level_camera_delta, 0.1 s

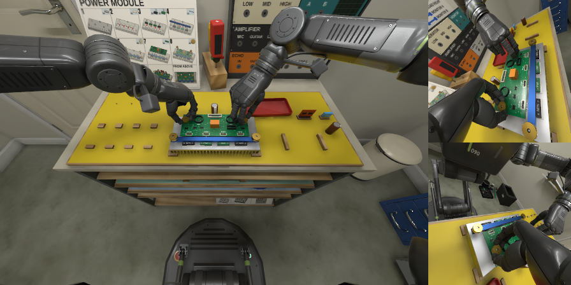R 94 333 301, 1 100 0, -80 1 -61, 17, tips 14 30 124, 24 61 126, 6 62 125, -10 40 59, -21 40 53. L -91 334 302, 0 100 0, -79 0 -61, 17, tips 15 -31 124, 23 -64 126, 7 -63 125, -10 -41 59, -21 -40 53. Base. Head 0 45. Camera 410, 0 84 54, 100 0 0

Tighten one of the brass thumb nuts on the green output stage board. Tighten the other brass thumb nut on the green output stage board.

R500500500500538501485t502511497i499496498m500494498r500501499l500501499 L500500500500538500485t501489497i499506499m500504499r500500498l500499499 B500500500
